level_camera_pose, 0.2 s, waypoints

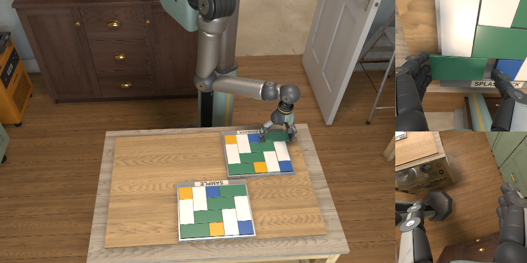R -469 730 1584, -9 80 -60, -99 1 17, 126, tips 0 -75 145, 23 74 147, 0 74 147, -23 74 147. L 333 1177 1027, -6 100 0, -100 -6 -7, 108, tips 0 64 145, 23 -62 147, 0 -62 147, -23 -62 147. Base. Camera 2063, 0 75 66, 100 0 0
R383683646491580440401501517126t500500500i500500500m500500500r500500500 L583794507494600500400494493108t500500500i500500500m500500500r500500500 B500500500

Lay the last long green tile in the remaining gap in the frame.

L581794507494600500400494493108
